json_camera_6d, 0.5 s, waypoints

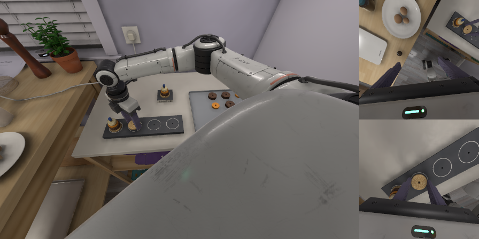R -214 18 582, 0 60 80, 82 46 -35, 53. L -419 97 178, 0 60 80, 74 -54 40, 128. Base. Head -42 53. Camera 517, 0 -60 -80
{"right": {"position": [-0.214, 0.018, 0.582], "rotation": [0.578, -0.649, 0.494, 0.816, 0.461, -0.348], "gripper": 0.053}, "left": {"position": [-0.419, 0.097, 0.178], "rotation": [-0.670, -0.593, 0.447, 0.742, -0.536, 0.402], "gripper": 0.128}, "base": [0.000, 0.000, 0.000], "head": [-0.733, 0.925]}

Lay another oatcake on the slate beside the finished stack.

{"right": {"position": [-0.214, 0.023, 0.588], "rotation": [0.578, -0.650, 0.494, 0.816, 0.461, -0.348], "gripper": 0.064}, "left": {"position": [-0.419, 0.097, 0.178], "rotation": [-0.670, -0.593, 0.447, 0.742, -0.536, 0.402], "gripper": 0.128}, "base": [0.000, 0.000, 0.000], "head": [-0.731, 0.925]}
